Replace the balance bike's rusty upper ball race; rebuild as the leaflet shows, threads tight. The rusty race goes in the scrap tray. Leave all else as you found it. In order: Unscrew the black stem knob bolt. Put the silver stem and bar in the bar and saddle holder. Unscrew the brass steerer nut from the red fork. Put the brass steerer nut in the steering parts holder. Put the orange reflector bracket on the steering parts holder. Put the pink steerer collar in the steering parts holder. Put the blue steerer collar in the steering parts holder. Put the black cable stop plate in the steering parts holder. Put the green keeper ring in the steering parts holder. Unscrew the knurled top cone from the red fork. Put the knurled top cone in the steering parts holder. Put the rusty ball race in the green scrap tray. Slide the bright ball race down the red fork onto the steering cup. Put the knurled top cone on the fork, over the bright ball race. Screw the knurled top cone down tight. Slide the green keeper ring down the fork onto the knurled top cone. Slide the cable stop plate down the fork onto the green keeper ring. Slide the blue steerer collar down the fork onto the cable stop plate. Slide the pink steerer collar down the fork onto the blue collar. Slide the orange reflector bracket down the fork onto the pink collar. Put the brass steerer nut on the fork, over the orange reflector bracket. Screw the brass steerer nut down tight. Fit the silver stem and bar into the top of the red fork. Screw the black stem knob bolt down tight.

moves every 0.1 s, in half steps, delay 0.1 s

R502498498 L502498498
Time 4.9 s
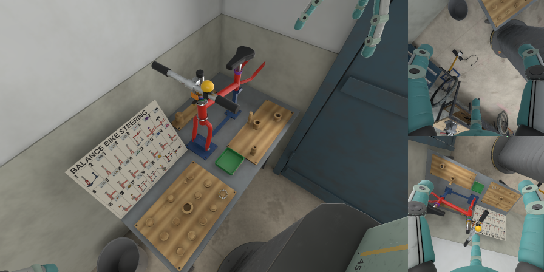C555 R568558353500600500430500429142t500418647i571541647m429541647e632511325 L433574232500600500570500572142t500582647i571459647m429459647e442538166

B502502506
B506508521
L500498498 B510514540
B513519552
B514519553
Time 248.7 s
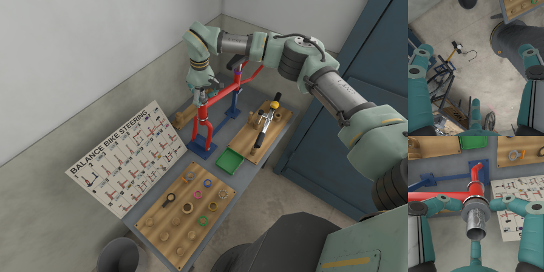C555 R491641386500600499404500474049t500468633i528516633m472516633e558581360 L423574206500600500556500583142t500582647i571459647m429459647e443538142

R504498497500592500500t500505500i496498499
R502496498500554500500
R504498497500518500500t500499500i495497500m501500500
R502496498500494500500t500499499i496498498m504498498
R502498498500462500500t500506497i488494494m512493494
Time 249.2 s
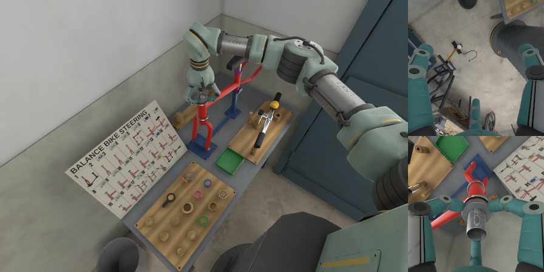C555 R491641386500600500406500534042t500471633i525514633m474515633e557583359 L423574206500600500556500583142t500582647i571459647m429459647e443538142

R502496498500434500500t500512495i483490489m518490489
R502496498500402500500t500513494i481489487m520490487
R504496497500382502500
R504496497500372502500
R504496497500368502500
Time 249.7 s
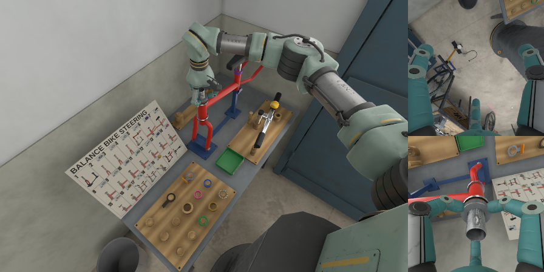C555 R491641386500600500403500474039t500472632i523514632m475513632e557581360 L423574206500600500556500583142t500582647i571459647m429459647e443538142

R504496497500368500500
R504496497500366500500
R504496497500366502500
R504496497500366502500
R504496497500368502500
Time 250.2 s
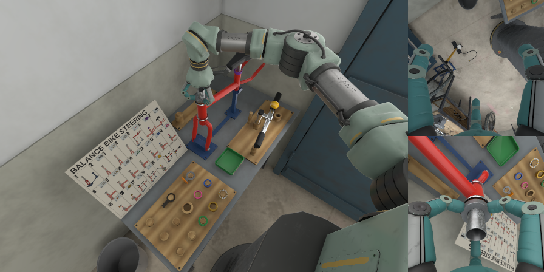C555 R491641386500600500459500409039t500472632i523514632m475513632e557578360 L422574206500600500556500583142t500582647i571459647m429459647e443538142

R504496497500368500500
R504496497500368500500
R504496497500366500500
R504496497500366500500
R504496497500366500500
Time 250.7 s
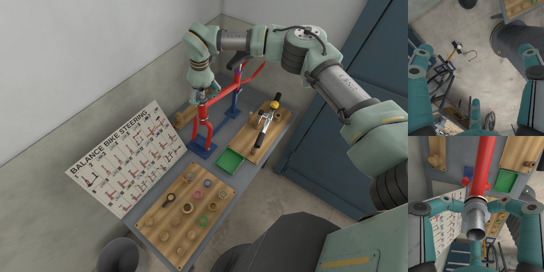C555 R491641386500600500562500422039t500472632i523514632m475513632e557575360 L422574206500600500556500583142t500582647i571459647m429459647e443538142

R504496497500366500500
R504496497500366500500
R502496498500366500500
R502496498500368500500
R502496498500368500500
